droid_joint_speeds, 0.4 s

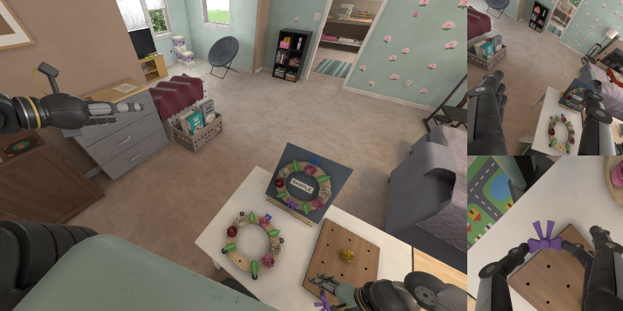R joints 38 72 -87 119 -50 -19 88, 245 -281 94, -13 23 -96, 81 58 3, 51, tips 0 -35 144, 23 78 145, 0 34 146, -23 78 145. L joints 107 130 -71 141 -52 15 -146, 395 446 617, 88 -21 -43, -6 -94 34, 126, tips 0 76 145, 23 -74 147, 0 -74 147, -23 -74 147. Torso joints 911. Base. Camera 126 27 861, 64 23 -73, 34 -94 0

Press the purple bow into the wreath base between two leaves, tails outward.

[-0.02, -0.43, -0.06, 0.18, -0.28, -0.39, 0.13, 0.71, 0.000, 0.000, 0.000, 0.000, 0.000, 0.000, 0.000, 0.000, 0.000, 0.000, 0.000, 0.000, 0.00, 0.00, 0.00, 0.00, 0.00, 0.00, 0.00, 0.00, 0.000, 0.000, 0.000, 0.000, 0.000, 0.000, 0.000, 0.000, 0.000, 0.000, 0.000, 0.000, 0.000, 0.000, 0.000, 0.000]
